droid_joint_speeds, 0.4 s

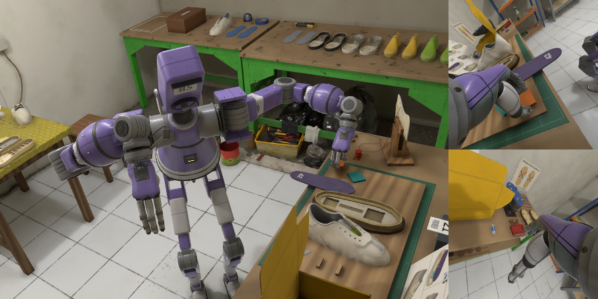R joints 144 36 -73 92 -102 98 -127, 567 -127 339, 0 0 -100, 100 0 0, 96, tips 15 -12 123, 21 106 124, 4 106 125, -13 107 122. L joints 132 131 -99 95 119 -81 -80, 184 560 44, 0 0 -100, -76 65 0, 35, tips 15 -21 124, 23 -72 125, 6 -72 125, -10 -40 59. Torso joints 344. Base. Camera 1362 -45 1032, -82 11 -57, 21 97 -11

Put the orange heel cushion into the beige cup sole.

[0.00, 0.00, 0.00, 0.00, 0.00, 0.00, 0.00, 0.00, 0.000, 0.000, 0.000, 0.000, 0.000, 0.000, 0.000, 0.000, 0.000, 0.000, 0.000, 0.000, -0.05, -0.33, 0.03, 0.38, -0.05, 0.32, 0.55, 0.79, 0.000, 0.000, 0.000, 0.000, 0.000, 0.000, 0.000, 0.000, 0.000, 0.000, 0.000, 0.000, 0.000, 0.000, 0.000, 0.000]
